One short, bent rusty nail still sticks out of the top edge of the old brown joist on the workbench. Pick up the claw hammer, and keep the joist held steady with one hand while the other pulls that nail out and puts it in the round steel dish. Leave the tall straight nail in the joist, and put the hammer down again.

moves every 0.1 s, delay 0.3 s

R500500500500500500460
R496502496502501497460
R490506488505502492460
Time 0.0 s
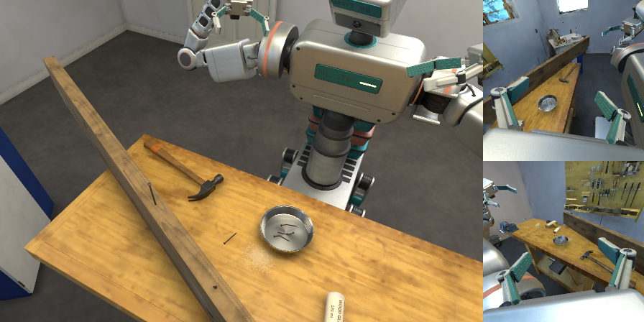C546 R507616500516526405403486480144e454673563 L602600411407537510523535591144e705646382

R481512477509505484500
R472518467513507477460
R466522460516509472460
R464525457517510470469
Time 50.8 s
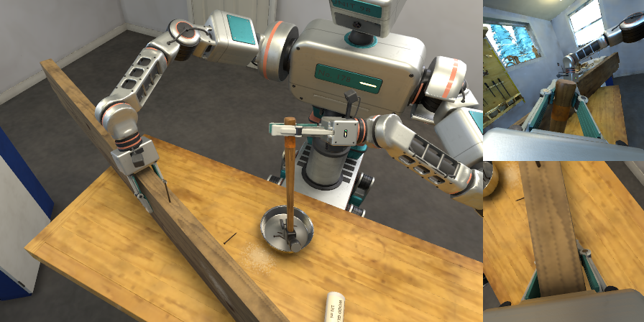C546 R446687389527591469425500434044e459617487 L527630401400496497495556583030e666663374

hold
R500500500500500500540 L500490496499500499500
R500500500500500500540 L500482491501500500500
R500500500500500500540 L501472486503500500500
R500498501500500500537 L501468484504501500500
R497487505 L501464483506501500500
R493474510500499499500 L499462485507501500500e500472497
R488458515 L497464491509502500500e496475498
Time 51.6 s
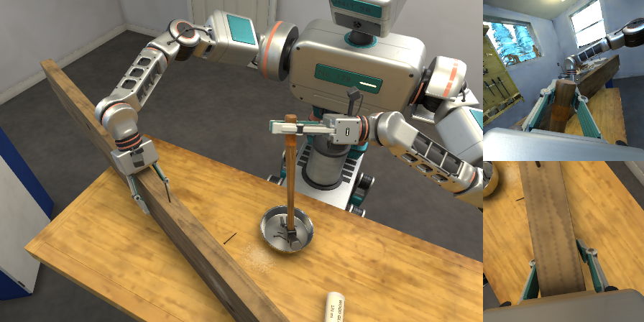C546 R446687389527591469425500434085e459617487 L527625398400495497495552586030e667658373

R485447518 L495468497511503499500e493478499
R483441520 L493473503512504499500e491482499
R484439521 L491477507513505499500e488486500
R488439521500499499500 L491479508512505499500e487489500
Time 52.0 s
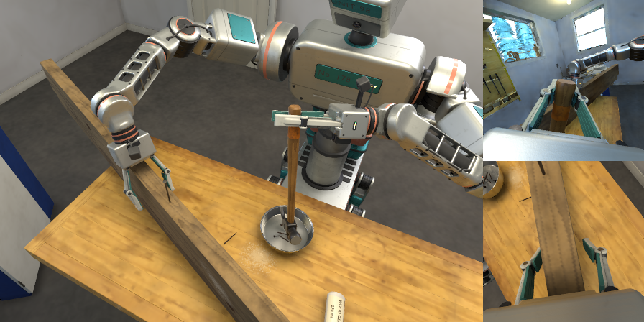C546 R443679392527591469425500434089e459613490 L527613393400495499497541591030e666650373

R496441519499496497500 L490480509513505499500e486490500
R516452514496492492500 L491480510513505499500e487491500
R536467508494488488500 L491480510513505499500e485491501
R551481502492485484500 L491481510512505499500e486493501
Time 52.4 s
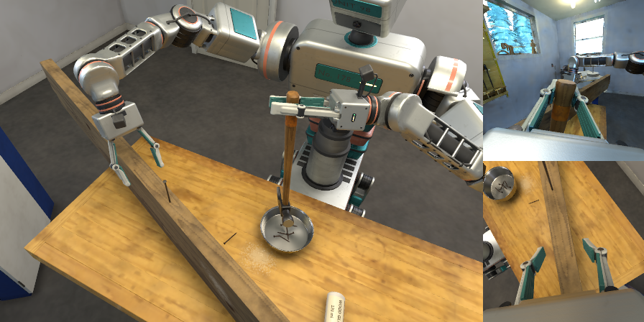C546 R438659398528591469425500433089e461606492 L524606395400496504502525597030e661647373

R557490499492483483500 L491483508512505499500e487495501
R560493498491482482500 L493486507510504500500e489496501
R561495498491482482500 L495489504508503500500e492497501
R561497498491483482500 L497492504e495497501
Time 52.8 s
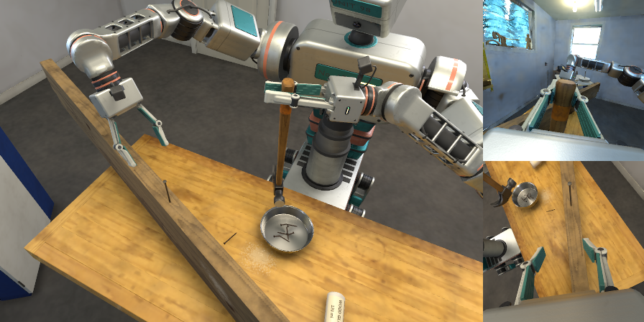C546 R449648401543584468435505424089e460605496 L521600398400495509508509599030e656645373

R561499498491483482500 Le498498500
R561501498491483482500 L500498501501500499500e500498500
R560503497491483482500 Le500498500
R560503498490483482500 L500499500502500500500e501499500
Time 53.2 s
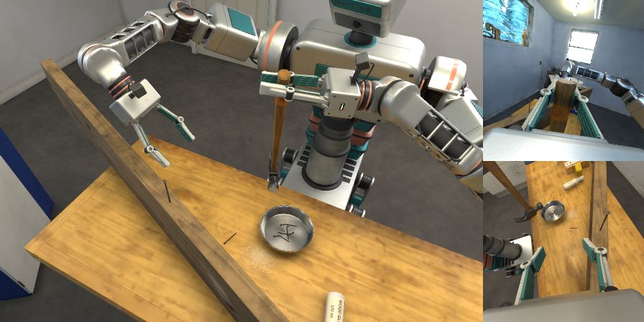C546 R469646401565571471452508412089e457609498 L519596400401494512512501599030e654644373

R560503498490483483500 Le501499500
R558503499491484483500
R553503498492485484500 L500499500501500499500
R543503499493488487500
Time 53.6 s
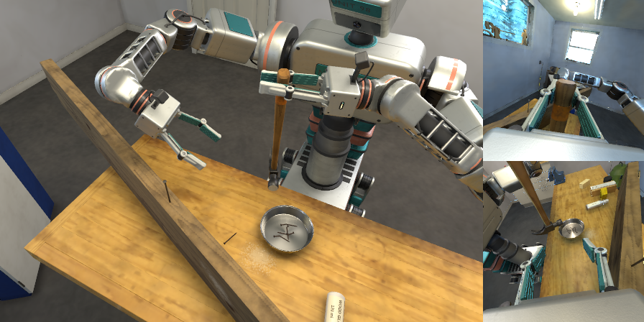C546 R488647400582554479472506404089e455615495 L519596400401494512512499599030e654644373

R532502499495491490500 L500499500
R519501500497494494500
hold
hold
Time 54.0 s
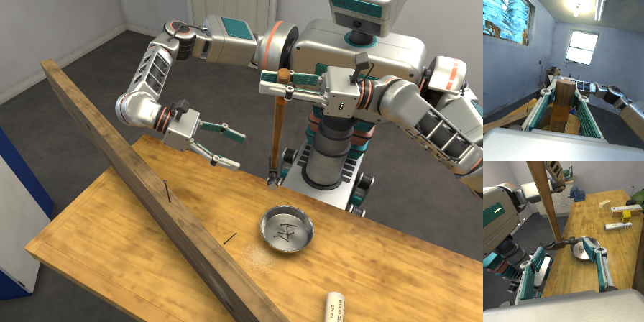C546 R505648400592538490488501401089e456621490 L519596399401494512512498599030e654644373

hold
hold
R510504502501500499474
R519507503502500499500
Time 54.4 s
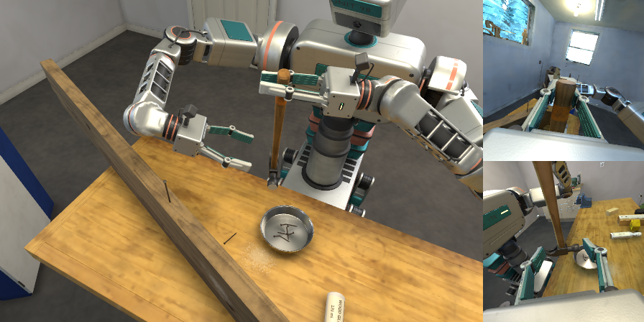C546 R508648400594534493492500400089e456622489 L519596399401494512512498599030e654644373

R528510505504500498500e500495504
R531511505504500499500e501494502
R531511504503500499500e502493500
R529510502502500499500e501498499
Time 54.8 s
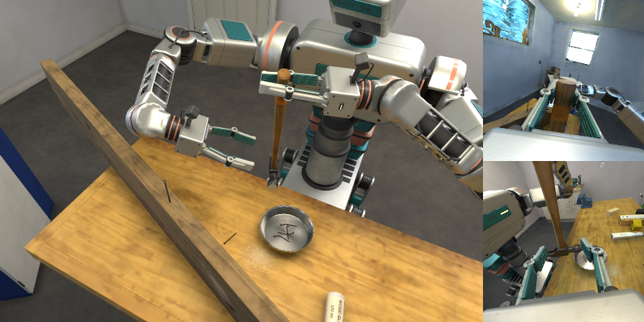C546 R512650401594533493492501400063e456622489 L519596399401494512512498599030e654644373

R526509501
R521508499
R514505499
hold
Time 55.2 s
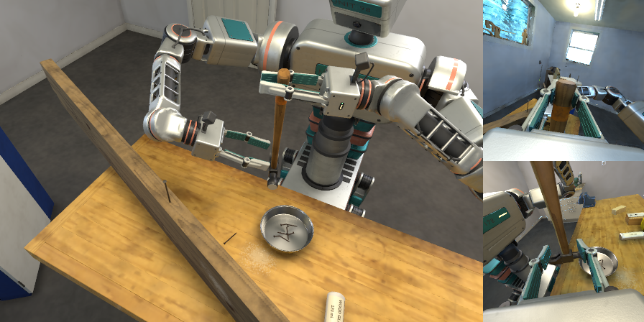C546 R521653402595532495493505400063e456621489 L519596400401494512512498599030e654644373

hold
hold
hold
R500500500500500500460
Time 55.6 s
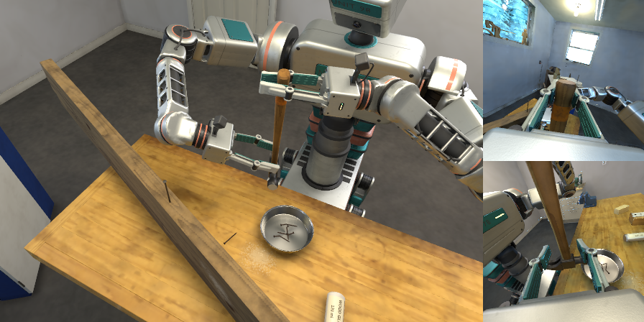C546 R526655402595532495492505400063e457621489 L519596399401494512512498599030e654644373

R500499500500500500460
R500499500500500500460
hold
R501500501500500500460
R501500501500500500477
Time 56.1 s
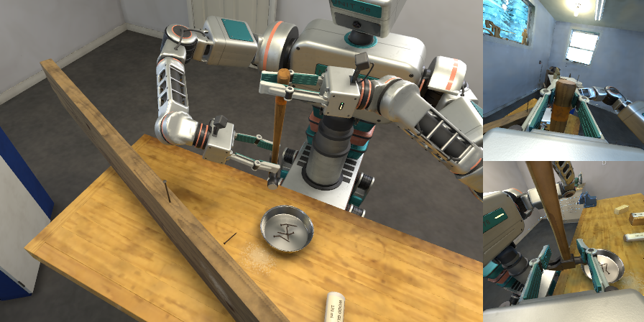C546 R526655402595532495492506400045e457621488 L519596399401494511512498599030e654644373

hold
hold
hold
hold
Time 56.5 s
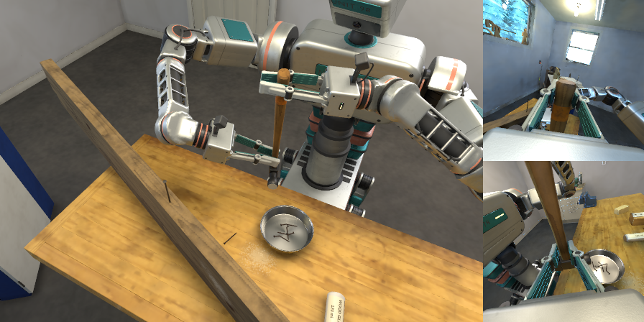C546 R526655402595532495492506400022e457621489 L519596399401494511512497599030e654644373

L500499500500500500540
L500499500500500500540
L500499500500500500540
L500502501500500500540
L500501501500500500540
L500501501500500500532
hold
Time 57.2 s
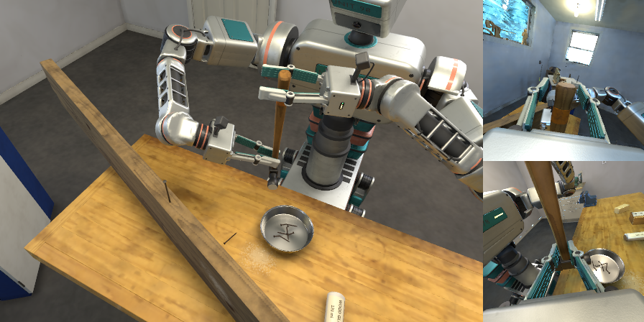C546 R526655402594532495492506400022e457621488 L519596399401493511512497599088e653644373

hold
hold
hold
L507501499
L518501498
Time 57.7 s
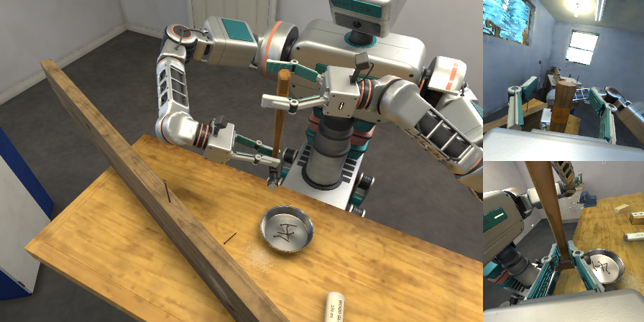C546 R526655402595532495492506400022e457621489 L519596399401494511512497599116e653644373

L534502495
L549503494e548505498
L559504492e559505500
L563504492
L565504492
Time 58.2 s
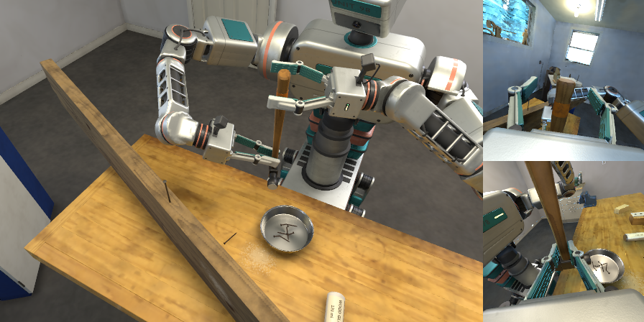C546 R526655402595532495492506400022e457621489 L525597399401493511511497599116e662646373

L564504492
L564503492
L561503493
L554503494
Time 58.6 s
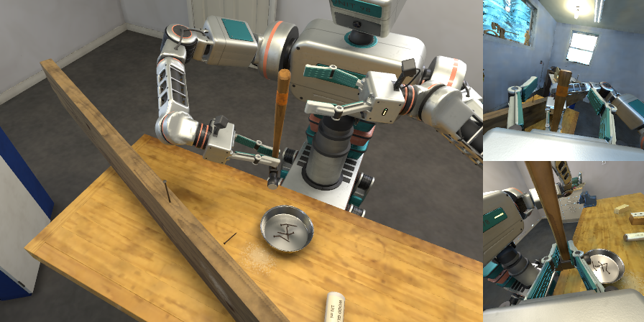C546 R526655402595532494492506400022e457621489 L546598396401493511511497599116e683649375

L544503495
L530502497
L517500498
hold
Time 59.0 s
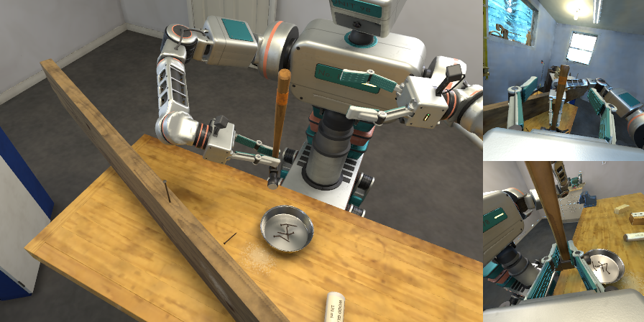C546 R526655402594532495492506400022e457621489 L567600394401494511511497599116e701652381

hold
hold
hold
hold
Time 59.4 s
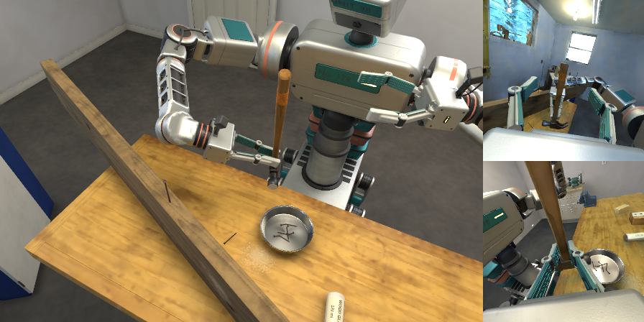C546 R526655402595532495492506400022e457621489 L571600393401494511511497599116e704653382

R496499502500507501500
R492499504499515503500
R486500508499525505500 L500500501
R482500511498531507500
R480500511500535508500
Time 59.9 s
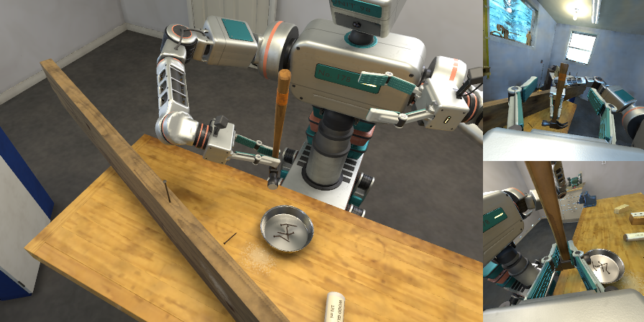C546 R526655402594533492489506401022e455620492 L571600393401494511512497599116e704653382

R480500511501536509500
R481499510504536509500
R482499510507536509500
R483499510509535509500
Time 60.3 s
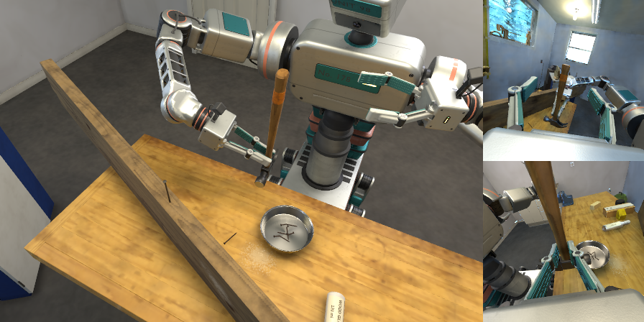C546 R520656405582540460456502410022e450615515 L571600393401494512512497599116e704653382

R482499509510535508500 L501500500
R482500509511535508500
R480500509511534507500
R483499507509527505500
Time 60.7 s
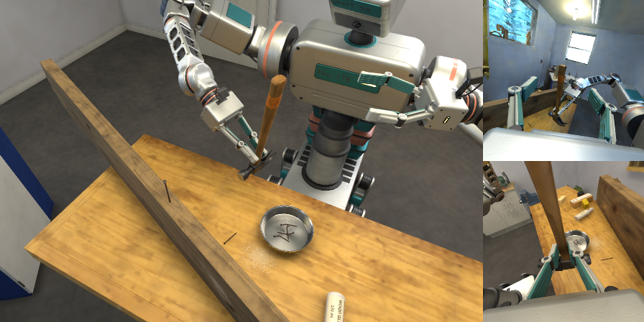C546 R515657408556552435424502435022e457597529 L571600394401494512512497599116e704653382

R487498504506519504500
R492499503504511502500e528478498
R495500502504508501500e512491500
R496499502503507501500e502499502
